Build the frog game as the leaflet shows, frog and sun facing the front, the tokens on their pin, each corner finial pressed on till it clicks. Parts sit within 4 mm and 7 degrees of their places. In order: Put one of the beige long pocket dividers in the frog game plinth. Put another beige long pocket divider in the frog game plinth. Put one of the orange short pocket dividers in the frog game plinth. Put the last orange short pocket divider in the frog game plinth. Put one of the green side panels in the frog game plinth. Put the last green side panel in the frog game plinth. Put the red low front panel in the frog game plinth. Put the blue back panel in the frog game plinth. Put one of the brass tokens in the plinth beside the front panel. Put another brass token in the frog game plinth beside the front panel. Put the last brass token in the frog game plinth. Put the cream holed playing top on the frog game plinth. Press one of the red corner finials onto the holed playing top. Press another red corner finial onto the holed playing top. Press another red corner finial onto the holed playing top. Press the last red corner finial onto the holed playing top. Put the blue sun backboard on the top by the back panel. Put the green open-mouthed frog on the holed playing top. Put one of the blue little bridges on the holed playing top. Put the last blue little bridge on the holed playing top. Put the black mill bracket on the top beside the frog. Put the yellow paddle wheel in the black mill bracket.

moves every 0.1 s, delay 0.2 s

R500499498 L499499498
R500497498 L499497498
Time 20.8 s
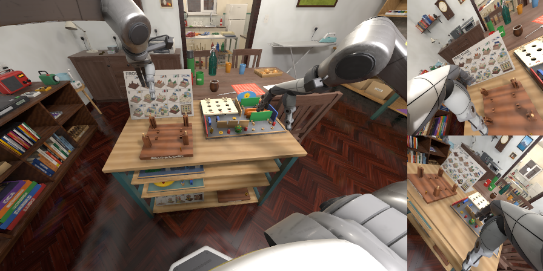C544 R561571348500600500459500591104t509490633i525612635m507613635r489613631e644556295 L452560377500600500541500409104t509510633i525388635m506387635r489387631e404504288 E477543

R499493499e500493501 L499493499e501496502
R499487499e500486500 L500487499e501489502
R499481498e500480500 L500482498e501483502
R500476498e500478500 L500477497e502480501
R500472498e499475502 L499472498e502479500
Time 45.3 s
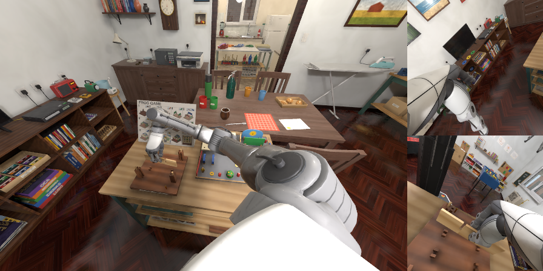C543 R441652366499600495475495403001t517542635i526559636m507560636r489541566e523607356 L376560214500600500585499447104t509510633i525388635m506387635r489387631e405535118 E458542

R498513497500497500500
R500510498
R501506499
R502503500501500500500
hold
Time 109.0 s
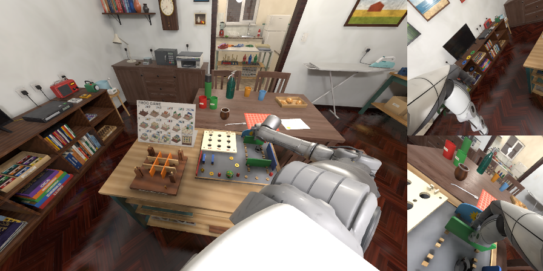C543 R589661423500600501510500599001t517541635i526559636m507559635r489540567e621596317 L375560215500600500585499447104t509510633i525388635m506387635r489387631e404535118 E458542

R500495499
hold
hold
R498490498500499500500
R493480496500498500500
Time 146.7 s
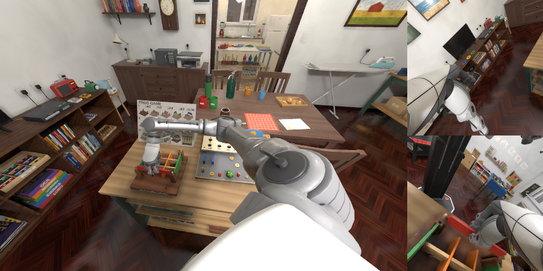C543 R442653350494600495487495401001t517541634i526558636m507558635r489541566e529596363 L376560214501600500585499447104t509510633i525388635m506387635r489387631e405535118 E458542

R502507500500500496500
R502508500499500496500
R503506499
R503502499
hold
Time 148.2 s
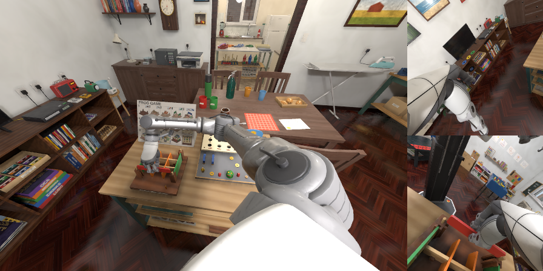C543 R442650350499600495487495401001t517540634i526558636m507558635r489541566e527594364 L376560214501600500585499447104t509510633i525388635m506387635r489387631e405535118 E458542

hold
R501501499500499502500
R501503499500498505500
R501503500500499505500
R501502500500499503500
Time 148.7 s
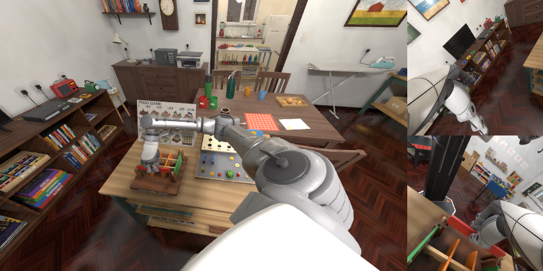C543 R442650350497600495488494401001t517540634i526558636m507558635r489541566e527594364 L376560214501600500585499447104t509510633i525388635m506387635r489387631e405535118 E458542

hold
R501500499500500501500
hold
R502499500
hold
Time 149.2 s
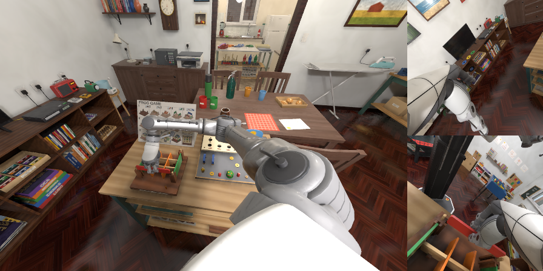C543 R441651350493600494489494401001t517540634i526558636m507558635r489541566e529596363 L376560214501600500585499447104t509510633i525388635m506387635r489387631e405535118 E458542

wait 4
R501502500
R501506500
R503506499
R504504499e500499501
R503504500500500498500
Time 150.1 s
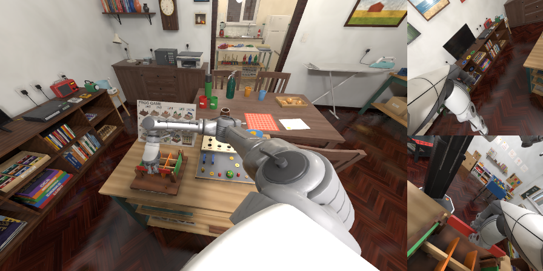C543 R442652350493600494489494401001t517540634i526558636m507558635r489541566e529596363 L376560214501600500585499447104t509510633i525388635m506387635r489387631e405535118 E458542

R502505500500500497500
R501508500500500496500
R501509500500500496500
hold
hold
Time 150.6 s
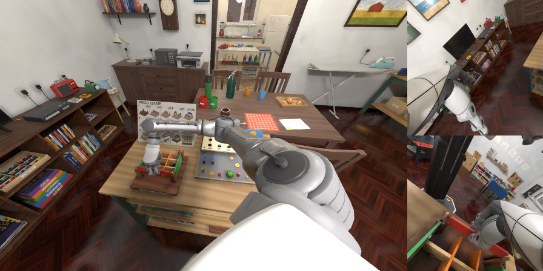C543 R442655350497600494489494401001t517540634i526558636m507558635r489541566e527596363 L376560214501600500585499447104t509510633i525388635m506387635r489387631e405535118 E458542

R502499499
hold
R502501500
R501509500
R501518500
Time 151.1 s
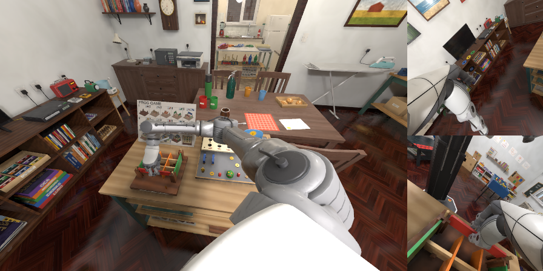C543 R442657350499600494489494401001t517540634i526558636m507557635r489541566e526597362 L376560214500600500585499447104t509510633i525388635m506387635r489387631e405535118 E458542

R501522500
R501521500
R502517500
R502512499
R502508499
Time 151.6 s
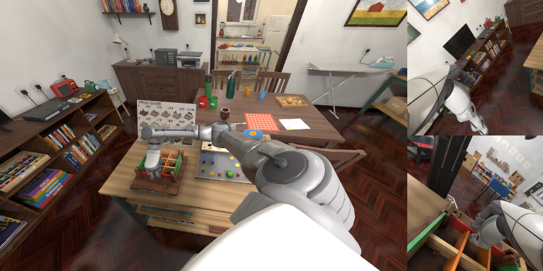C543 R442666350499600494489494401001t517540634i526558636m507558635r489541566e524601360 L376560214500600500585499447104t509510633i525388635m506387635r489387631e405535118 E458542

R501504500
R501502500
hold
hold
Rt502510497i499495498m500496498r500499501
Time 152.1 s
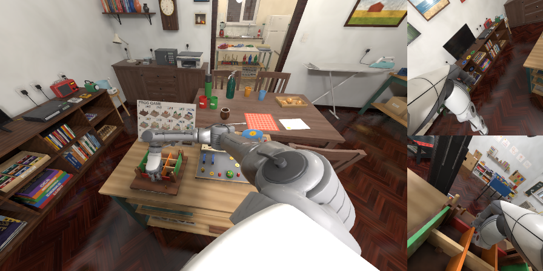C543 R442670350499600494489494401001t517540634i526558636m507557635r489541566e523603359 L376560214500600500585499447104t509510633i525388635m506387635r489387631e405535118 E458542

Rt501504499i500498499m500498499
Rt500499500i500501500m500501500r500501500
Rr500501499
Rt500499500m500501500
Ri500501500m500501500
Rt500497500i500503500m500503500
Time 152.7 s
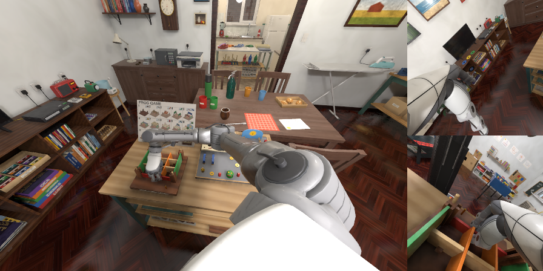C543 R442670350499600494489494401004t517539634i526559636m507559635r489541566e523603359 L376560214501600500585499447104t509510633i525388635m506387635r489387631e405535118 E458542

Rt499493500i499509500m500508500r500500502
Rt499493500i499509500m500508500r500501503
Rt499496500m500506500r501502504
Rt500499500i500502500
Rt500501500r500501502
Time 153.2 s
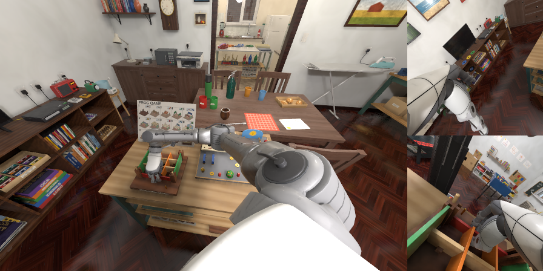C543 R442670350499600494489494401018t516533634i525567636m507566635r489542568e523603359 L376560214501600500585499447104t509510633i525388635m506387635r489387631e405535118 E458542

hold
Rr500500501
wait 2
Re497504497
Re498515490
Re497524484
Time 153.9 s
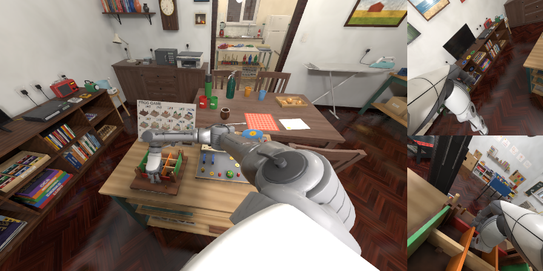C543 R442670350499600494489494401020t516532634i525569636m507569635r489543571e523603359 L376560214501600500585499447104t509510633i525388635m506387635r489387631e405535118 E458542

Re495527480
R501499499500500500500e493526479
Re492521481
R501500500
hold
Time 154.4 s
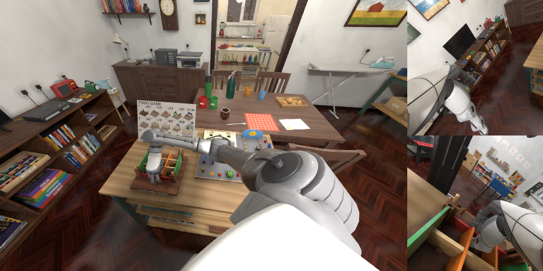C543 R442670350499600494489494401020t516532634i525569636m507569635r489543571e522614350 L376560214501600500585499447104t509510633i525388635m506387635r489387631e405535118 E458542

hold
hold
hold
R502489500
R503477500500501500500
R506465501500504500500e511489512
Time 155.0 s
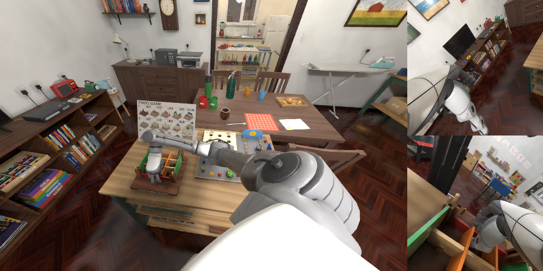C543 R442670350499600494489494401020t516532634i525569636m507569635r489543571e521617348 L376560214501600500585499447104t509510633i525388635m506387635r489387631e405535118 E458542

R510456502500507500500e519483518
R518450504500509500500e526482518
R527449506500510500500
R536453508499511500500
R543458509499513500500
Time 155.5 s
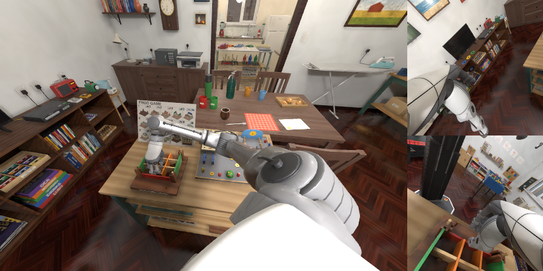C543 R446651351498600495480495402020t516532634i525569636m507569635r489543571e531611355 L376560214501600500585499447104t509510633i525388635m506387635r489387631e405535118 E458542

R549466511499514499500
R554473512499514499500
R557479513499514499500
R558484513500514499500
R559489513500515499500
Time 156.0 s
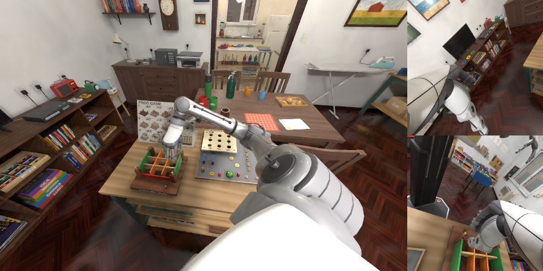C543 R472629357497600497455496411020t516532634i525569636m507569635r489543571e557604359 L376560214501600500585499447104t509510633i525388635m506387635r489387631e405535118 E458542

R560493513499516499500
R560497513499516499500e558486474
R560499513500516499500e554487470
R559502513500516499500
R559504513500516499500
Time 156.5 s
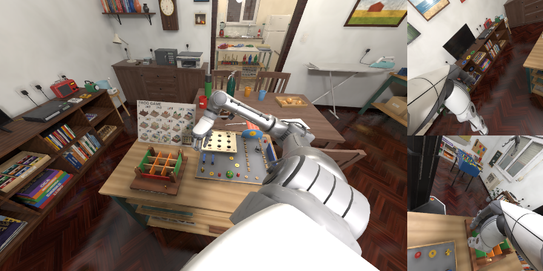C543 R503624365497600498431496428020t516532634i525569636m507569635r489543571e591595349 L376560214501600500585499447104t509510633i525388635m506387635r489387631e404535118 E458542

R559506513500517499500
R558508513500516498500
R559510513500516498500
R559511513501516498500
R558513513501516498500
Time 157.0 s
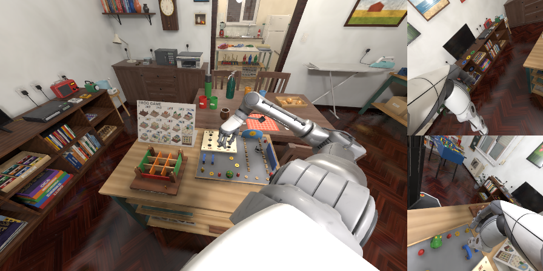C543 R535627373497600499412497453020t516532634i525569636m507569635r489543571e615590330 L375560215501600500585499447104t509510633i525388635m506387635r489387631e404535118 E458542

R558514513500515498500
R558516513500515499500
R557517512500515499500
R557519512500514498500
R556520512500513498500
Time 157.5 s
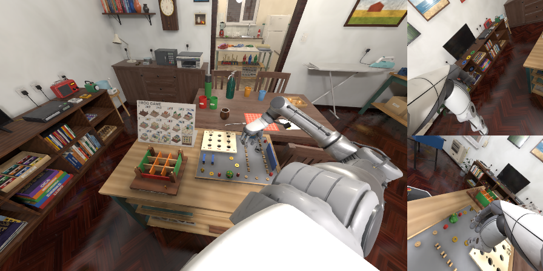C543 R566635381497600500402497480020t516532634i525569636m507569635r489543571e626591313 L375560215501600500585499447104t509510633i525388635m506387635r489387631e404535118 E458542

R555522511500512498500
R554523511500511498500
R548523510501510499500
R541523508501508499500
R532522506500506498500
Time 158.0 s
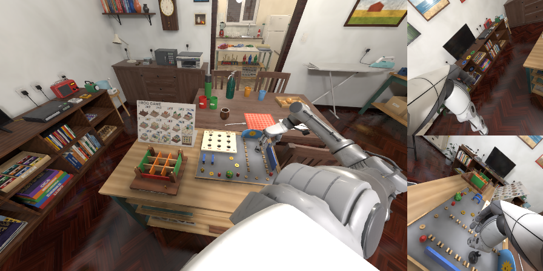C543 R593645388499600499400499501020t516532634i525569636m507569635r489543571e628594306 L375560215500600500585499447104t509510633i525388635m506387635r489387631e404535118 E458542

R524519504500504498500
R514515502
R507511501
R503506500
hold
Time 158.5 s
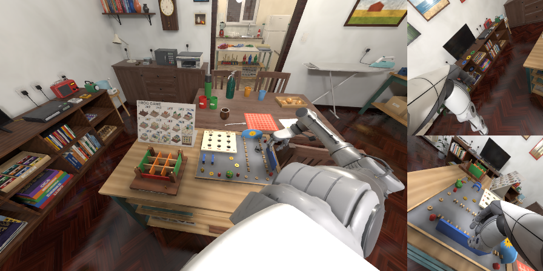C543 R609656391500600500401500511020t516532634i525569636m507569635r489543571e626596307 L375560215500600500585500447104t509510633i525388635m506387635r489387631e404535118 E458542

hold
hold
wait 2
R498499499
hold
hold
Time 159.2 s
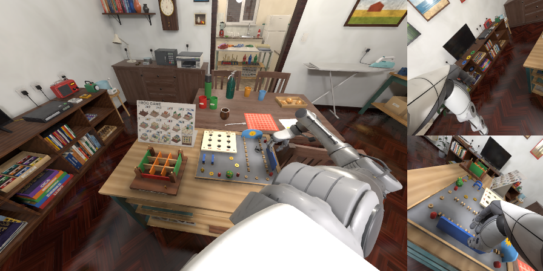C543 R609657392500600500401500511020t516532634i525569636m507569635r489543571e625597308 L375560215500600500585499447104t509510633i525388635m506387635r489387631e404535118 E458542

hold
R499504498500500501500
R498509497
R499511498
R500511499
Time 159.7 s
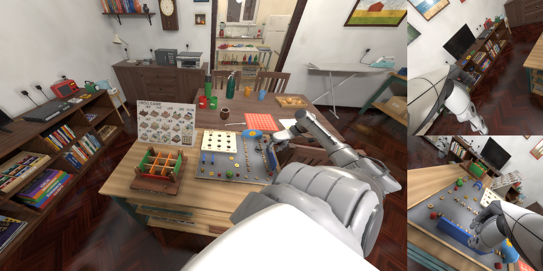C543 R608659391499600500401499511020t516532634i525569636m507569635r489543571e625598307 L375560215500600500585499447104t509510633i525388635m506387635r489387631e404535118 E458542

R500510499
R499509499
R499506499
R500503499
R501501499
